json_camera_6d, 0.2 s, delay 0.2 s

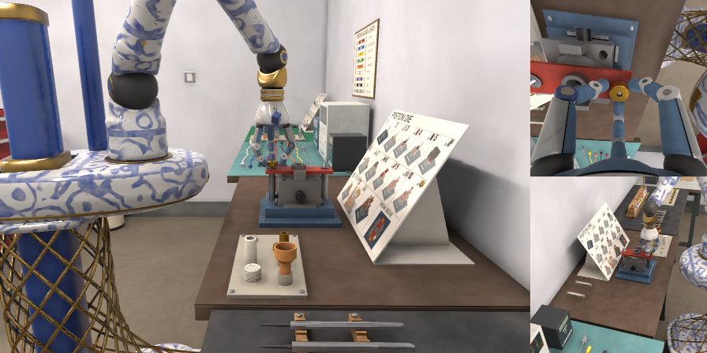R 19 -42 971, 1 97 24, -90 -9 42, 33, tips 0 -25 146, 21 13 146, -21 12 146. Base. Camera 337, -1 -97 -24
{"arm": {"position": [0.019, -0.042, 0.971], "rotation": [-0.429, 0.218, -0.877, -0.903, -0.095, 0.418], "gripper": 0.033, "thumb": [0.000, -0.025, 0.146], "index": [0.021, 0.013, 0.146], "middle": [-0.021, 0.012, 0.146]}, "base": [0.000, 0.000, 0.000]}

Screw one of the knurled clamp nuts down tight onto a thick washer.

{"arm": {"position": [0.019, -0.041, 0.972], "rotation": [-0.438, 0.217, -0.872, -0.899, -0.096, 0.427], "gripper": 0.028, "thumb": [0.000, -0.021, 0.146], "index": [0.018, 0.011, 0.147], "middle": [-0.018, 0.011, 0.146]}, "base": [0.000, 0.000, 0.000]}
